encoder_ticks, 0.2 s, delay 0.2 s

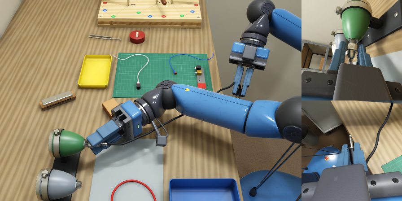R joints 17 -25 139 51 -101 -67, 327 -115 81, 30 70 -64, 92 -40 0, 11. L joints -34 33 49 -85 -69 16, 700 43 72, 81 58 -13, -1 -20 -98, 27. Torso joints 609. Base. Camera 593 554 709, -3 -71 -70, -100 4 0
2246,1767,3629,2626,898,1280,11,1656,2418,2600,1076,1259,2226,27,609,0,0,2048

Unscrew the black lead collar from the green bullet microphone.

2247,1767,3630,2627,898,1280,0,1656,2418,2599,1075,1259,2226,8,609,0,0,2048
